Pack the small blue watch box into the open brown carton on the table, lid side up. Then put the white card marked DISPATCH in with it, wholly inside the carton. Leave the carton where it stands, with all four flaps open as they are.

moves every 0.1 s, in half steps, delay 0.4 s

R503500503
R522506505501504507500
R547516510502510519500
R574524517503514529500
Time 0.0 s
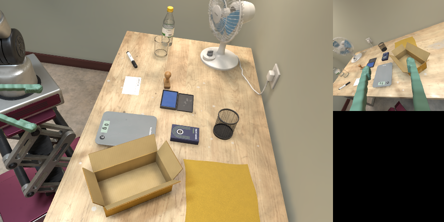C546 R429627369588542522511526404096e376541421

R592530520504518536500
R599536522502520537500
R598538525501520536500
R597538529498518533500
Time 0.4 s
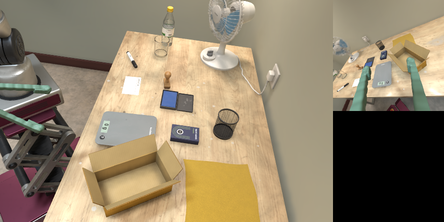C546 R435629370585549518504528404096e377540424

R596540532497514528500
R593542534495512522500
R591542539492510519500
R590542543491506515500
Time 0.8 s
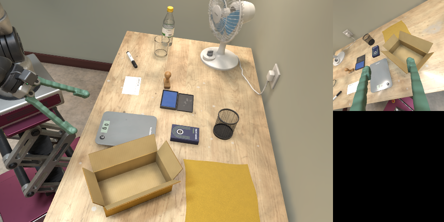C546 R455637375571570509484528405096e382538433

R588544544490502510500
R588546547488500507500e540514480
R586542548487498503500
R585540552485494497500
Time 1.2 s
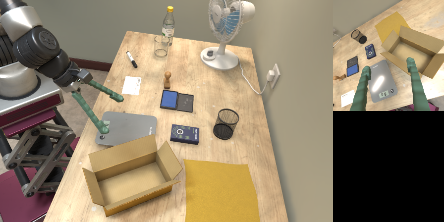C546 R475646383559581500473521406096e390539433

R583542556482492494500
R583544556481492492500
R581544557482490491500
R577540553484490493500e525544414
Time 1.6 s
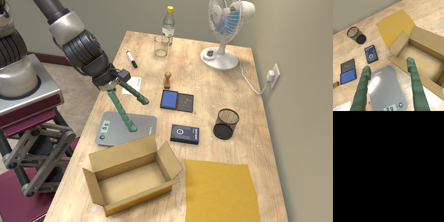C546 R494656393556583494473511404096e403543430

R576538548482490491500e543548439
R574548545484490490500e557556450
R569556534487490490500
R559562518492492494500
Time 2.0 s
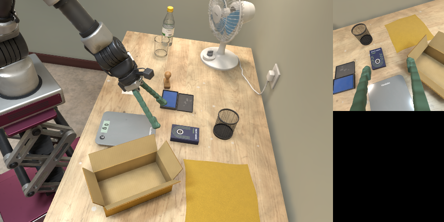C546 R511667406561578486480498402096e415550421

R547564503496496495500
R523548487498498494500
R514540486
R514528499
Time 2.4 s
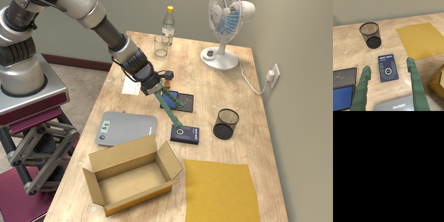C546 R530680417565574482487487402096e428562412

R508514501
hold
hold
hold
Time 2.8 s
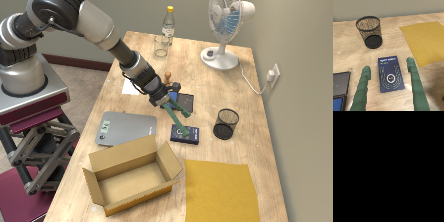C546 R537690416567572482488486402096e438574406

hold
R497500500
hold
hold
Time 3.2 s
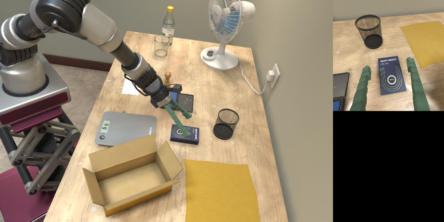C546 R538691417567572482488486402096e439576405

R496500498
hold
hold
R501514494
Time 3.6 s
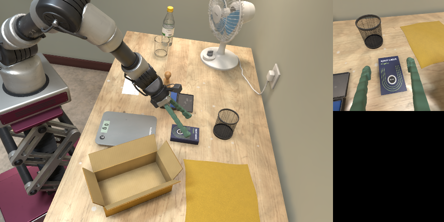C546 R538691417567572482488486402096e439576405

R505530493500500500495
R504536492
R502532493500502500495
R499526496
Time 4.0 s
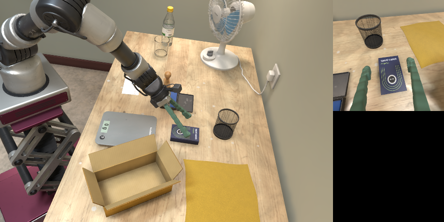C546 R538692417567572482488486402096e439576405

R499522498
R496514498
hold
hold
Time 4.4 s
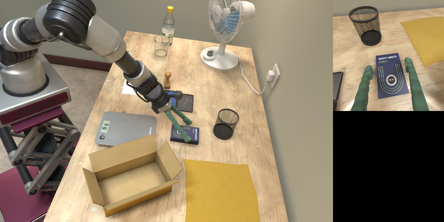C546 R539699416567572481488486402086e442582403

R497498497500500500482
hold
hold
R497500500
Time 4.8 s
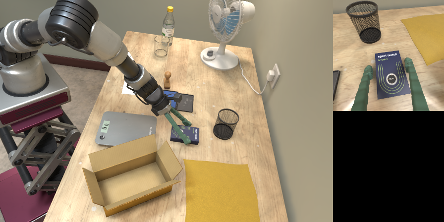C546 R539701416567572481488486402086e444584401

hold
R497500500502500499495
hold
hold
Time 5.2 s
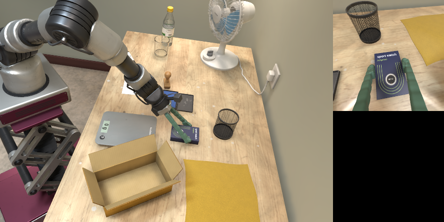C546 R539701416567572481488486402071e444584401

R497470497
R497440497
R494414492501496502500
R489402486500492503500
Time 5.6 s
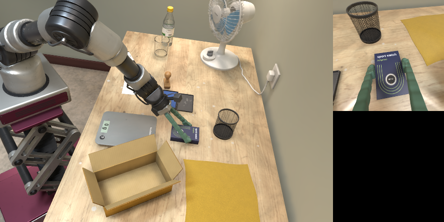C546 R539701416567572481488486402071e444584401

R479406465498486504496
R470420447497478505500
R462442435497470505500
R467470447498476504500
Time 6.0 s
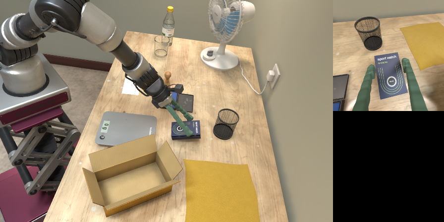C546 R539690416567572482489486402073e438575405

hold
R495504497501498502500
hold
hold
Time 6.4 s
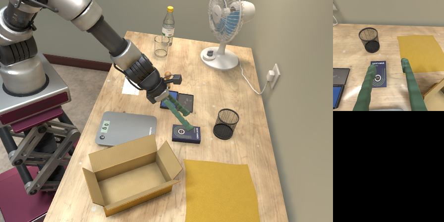C546 R533672404567574492507483402069e424562407

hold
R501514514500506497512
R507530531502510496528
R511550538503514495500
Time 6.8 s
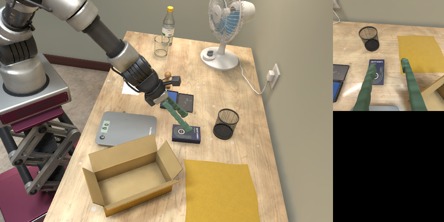C546 R532672403566575494510484402069e422561406

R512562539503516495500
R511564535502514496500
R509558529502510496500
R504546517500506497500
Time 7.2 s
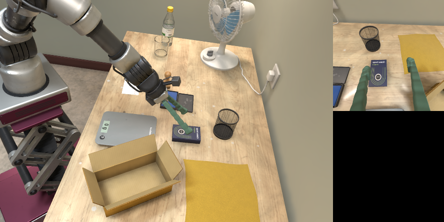C546 R533676408567573492505484401096e424563404

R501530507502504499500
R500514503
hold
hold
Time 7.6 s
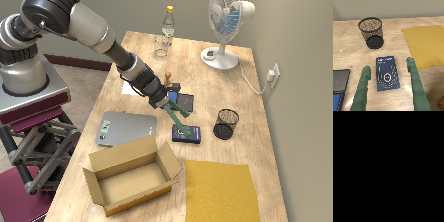C546 R536689415568572486495486401096e434574400

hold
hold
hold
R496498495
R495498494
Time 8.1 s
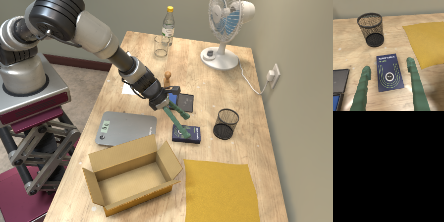C546 R537692416568572486494486401096e436578399

hold
hold
hold
R507514499
R517528499500500500495
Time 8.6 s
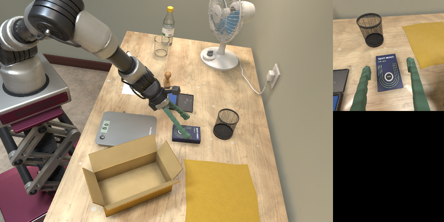C546 R537692416568572486494486401096e436578399

R517534499
R510530500499500498491
R502526499
R499522498
R499514498
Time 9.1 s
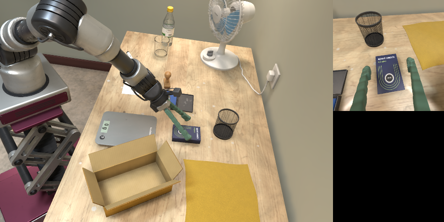C546 R539695416568572486494486401095e439581398

hold
hold
R497500497501500502482
hold
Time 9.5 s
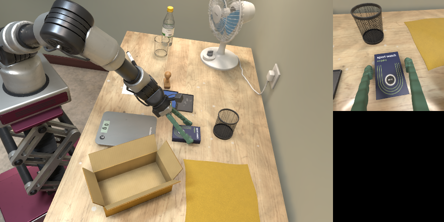C546 R540701416569571486494486401086e442587397

R497500497
hold
hold
R497500497499500498494
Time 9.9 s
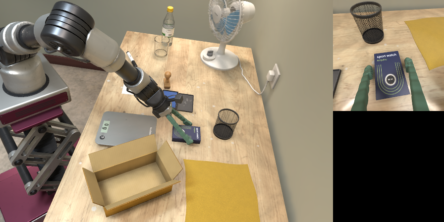C546 R540702416568572486494486401085e442587396

hold
hold
R497472497
R497440497
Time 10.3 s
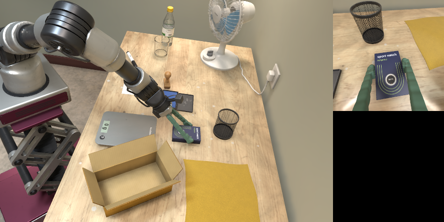C546 R540701416568572486494486401072e442587397

R494412489500498500500
R489402480498494501500
R483408460500490503500
R476422439497484503500
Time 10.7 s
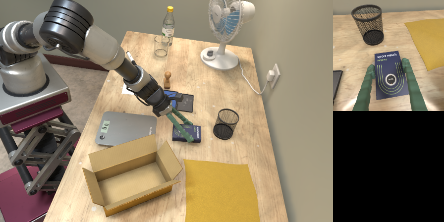C546 R541698416569571486494486401071e441586397

R471440420497480503500
R465456410497476503500
R459470407497474503500
R452478407497476503500
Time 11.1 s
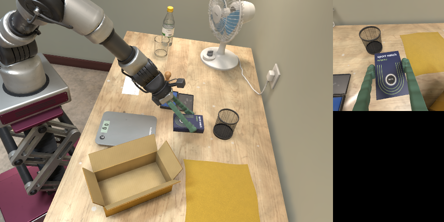C546 R538678410569572489500485401071e431569404

R441484413498478501500
R433486418498478501500
R426486426503480500500
R420488434504484499500
